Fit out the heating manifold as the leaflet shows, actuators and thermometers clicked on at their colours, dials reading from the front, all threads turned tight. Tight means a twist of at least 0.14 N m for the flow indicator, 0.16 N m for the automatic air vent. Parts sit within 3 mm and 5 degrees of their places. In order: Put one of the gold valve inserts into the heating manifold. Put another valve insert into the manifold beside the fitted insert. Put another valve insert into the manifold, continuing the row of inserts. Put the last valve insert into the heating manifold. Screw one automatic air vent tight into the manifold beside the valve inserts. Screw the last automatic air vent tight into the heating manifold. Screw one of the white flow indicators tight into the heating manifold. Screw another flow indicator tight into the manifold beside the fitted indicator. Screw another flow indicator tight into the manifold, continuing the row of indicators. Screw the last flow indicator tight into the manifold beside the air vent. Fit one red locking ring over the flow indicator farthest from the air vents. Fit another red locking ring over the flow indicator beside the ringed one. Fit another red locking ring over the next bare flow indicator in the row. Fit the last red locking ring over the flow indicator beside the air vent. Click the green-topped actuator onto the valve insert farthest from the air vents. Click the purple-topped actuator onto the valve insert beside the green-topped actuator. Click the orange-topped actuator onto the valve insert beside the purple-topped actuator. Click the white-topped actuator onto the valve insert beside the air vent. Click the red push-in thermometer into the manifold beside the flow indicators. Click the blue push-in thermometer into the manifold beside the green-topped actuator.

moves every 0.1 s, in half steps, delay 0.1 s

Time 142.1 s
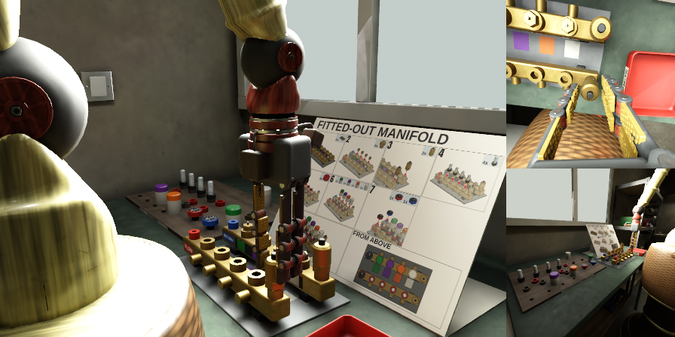C514 R504565385499600500570501428036e458406358

R497496497500492500500
R497496497500450500500
R497498497500406500500
R499498499500382500500
R500498497500378500500
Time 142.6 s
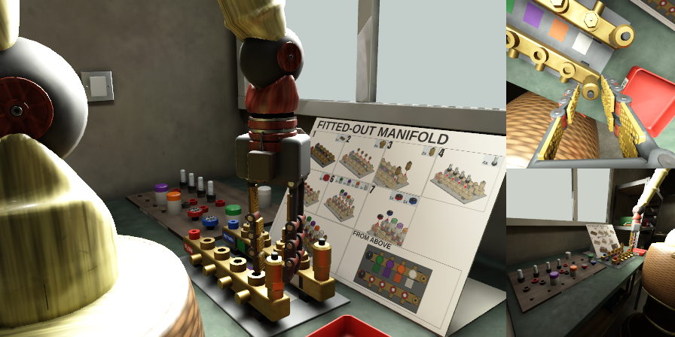C514 R503565385499600499594501466036e458406358

R500498497501376501500
R499498496501376501500
R499496499501378499500
R499496499501378499500
R497496497500378500500
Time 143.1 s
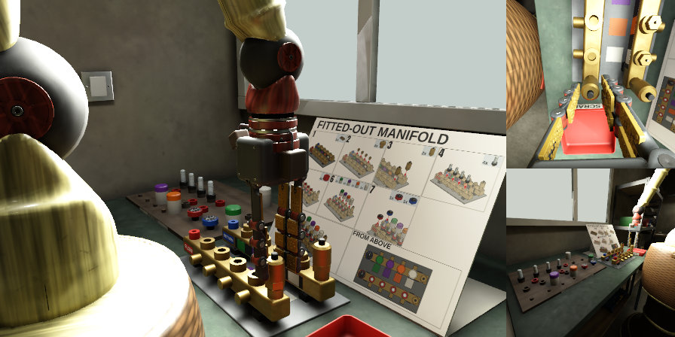C514 R503565386500600500571500570036e458406358

R499498496500378500500
R500498497500376500500
R500498497500376500500
R499496499500378500500
R499498499500378500500
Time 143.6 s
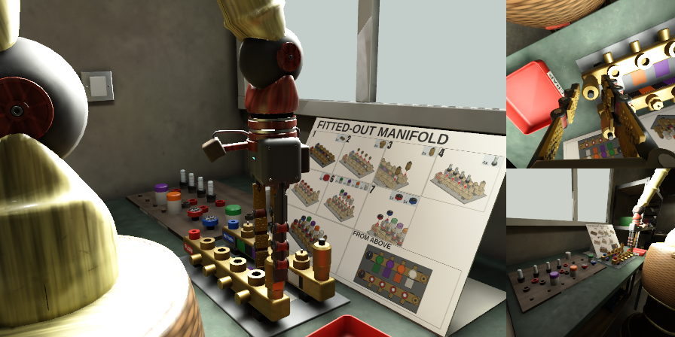C514 R503565385500600500467500595036e458406358

R500498497500376500500
R500498497500376500500
R500496497500378500500
R497496497500378500500
R497498497500378500500
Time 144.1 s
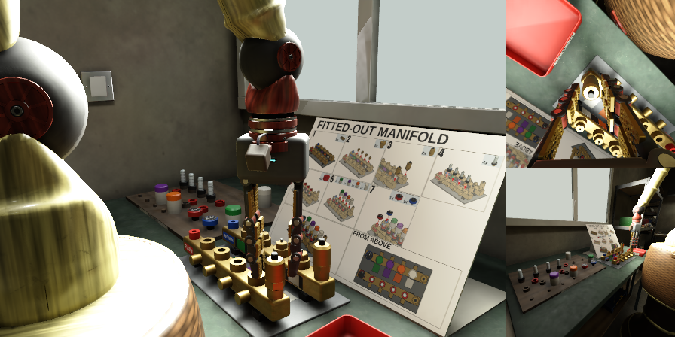C514 R503565385500600499401500512036e458406358

R499498499501376501500
R500498497501376501500
R500496497501378499500
R497496497501378499500
R497496497500378500500
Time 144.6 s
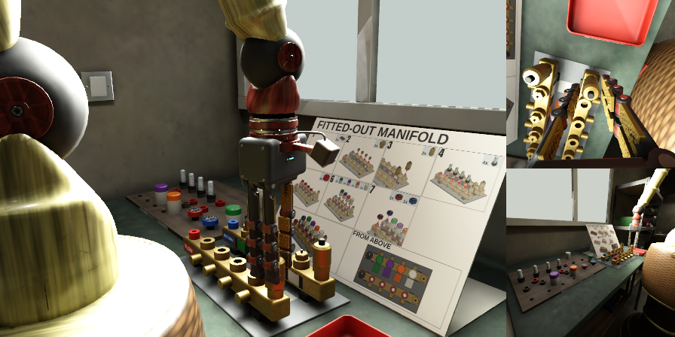C514 R503565385499600500437499422036e458406358

R500498497500376500500
R500498497500384500483
R499498499500428500500
R499498499501472499500
hold
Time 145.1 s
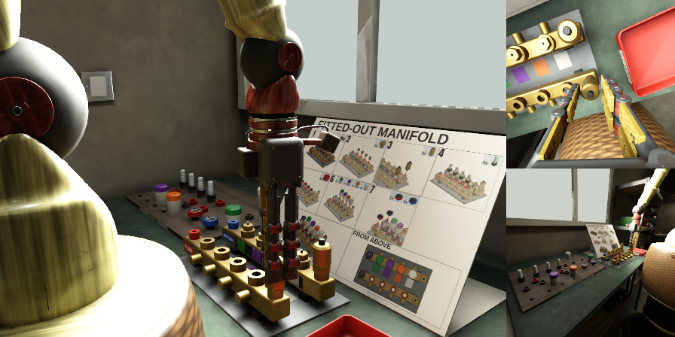C514 R503565386499600499531500405034e458406358

hold
hold
hold
hold
hold
